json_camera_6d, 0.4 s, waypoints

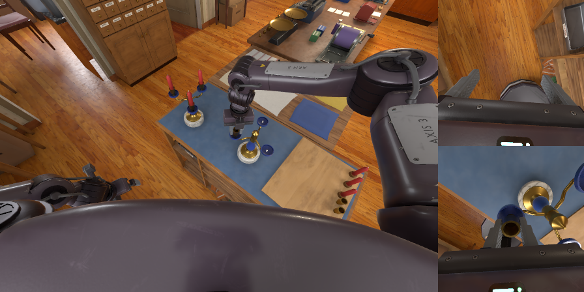R 74 -64 681, 1 48 88, 100 -7 3, 29. L -376 174 613, -16 23 96, 86 -44 25, 110. Base. Camera 1543, 0 -48 -88
{"right": {"position": [0.074, -0.064, 0.681], "rotation": [-0.081, -0.873, 0.482, 0.997, -0.074, 0.035], "gripper": 0.029}, "left": {"position": [-0.376, 0.174, 0.613], "rotation": [-0.481, -0.868, 0.126, 0.861, -0.442, 0.251], "gripper": 0.110}, "base": [0.000, 0.000, 0.000]}

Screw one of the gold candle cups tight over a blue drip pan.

{"right": {"position": [0.074, -0.064, 0.682], "rotation": [0.723, -0.604, 0.335, 0.691, 0.630, -0.355], "gripper": 0.022}, "left": {"position": [-0.376, 0.174, 0.613], "rotation": [-0.474, -0.871, 0.133, 0.866, -0.434, 0.247], "gripper": 0.110}, "base": [0.000, 0.000, 0.001]}
